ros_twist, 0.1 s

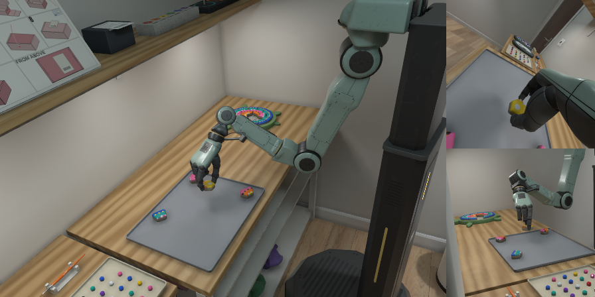R 468 339 85, 0 11 -99, 7 99 11, 25, tips 19 25 149, 20 84 150, 8 54 76, -14 51 67. Base. Camera -294 1056 893, 57 -62 -53, -77 -63 -9

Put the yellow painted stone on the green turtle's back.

twist: {linear: {x: 0.100, y: -0.259, z: 0.007}, angular: {x: 0.10, y: 0.01, z: -1.14}}
gripper: {position: 0.009}
thumb: {thumb_x: 0.000, thumb_y: 0.000, thumb_z: 0.000}
index: {index_x: 0.000, index_y: 0.000, index_z: 0.000}
middle: {middle_x: 0.000, middle_y: 0.000, middle_z: 0.000}
ring: {ring_x: 0.000, ring_y: 0.000, ring_z: 0.000}
cmd_vel: {linear: {x: 0.000, y: 0.000}, angular: {z: 0.00}}
